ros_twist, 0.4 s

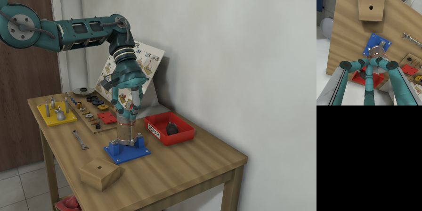R 564 -6 151, 6 0 -100, 14 99 1, 5, tips 0 -11 152, 9 5 151, -10 5 152. Base. Camera 187 -659 494, 54 75 -39, 81 -58 2

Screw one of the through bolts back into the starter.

twist: {linear: {x: -0.002, y: 0.000, z: 0.007}, angular: {x: 0.09, y: -0.02, z: -1.47}}
gripper: {position: 0.000}
thumb: {thumb_x: 0.000, thumb_y: -0.014, thumb_z: 0.007}
index: {index_x: 0.017, index_y: 0.011, index_z: 0.010}
middle: {middle_x: -0.018, middle_y: 0.009, middle_z: 0.013}
cmd_vel: {linear: {x: 0.000, y: 0.000}, angular: {z: 0.000}}
